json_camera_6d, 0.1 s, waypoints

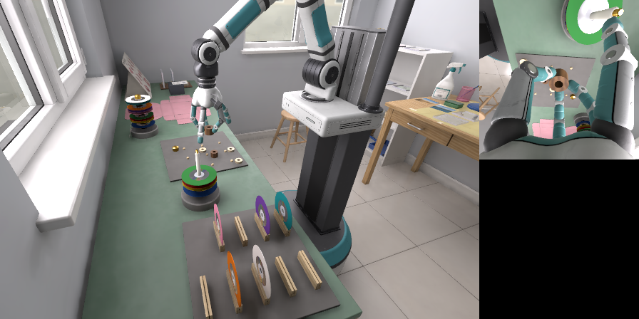R -110 -114 869, -2 84 54, -88 -27 39, 28, tips 0 -22 146, 93 -30 143, 13 17 146, -13 18 146, -89 -29 145. Base. Camera 606, 2 -84 -54
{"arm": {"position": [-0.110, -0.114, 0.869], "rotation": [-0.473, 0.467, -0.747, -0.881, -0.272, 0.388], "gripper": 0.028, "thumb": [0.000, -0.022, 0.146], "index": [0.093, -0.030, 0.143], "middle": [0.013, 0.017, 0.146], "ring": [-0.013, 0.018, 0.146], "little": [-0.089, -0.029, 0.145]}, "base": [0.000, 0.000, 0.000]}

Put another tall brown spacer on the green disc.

{"arm": {"position": [-0.138, -0.090, 0.800], "rotation": [-0.225, 0.524, -0.822, -0.974, -0.139, 0.179], "gripper": 0.014, "thumb": [0.000, -0.013, 0.141], "index": [0.090, -0.029, 0.145], "middle": [0.009, 0.012, 0.143], "ring": [-0.010, 0.011, 0.142], "little": [-0.089, -0.029, 0.145]}, "base": [0.000, -0.001, 0.000]}
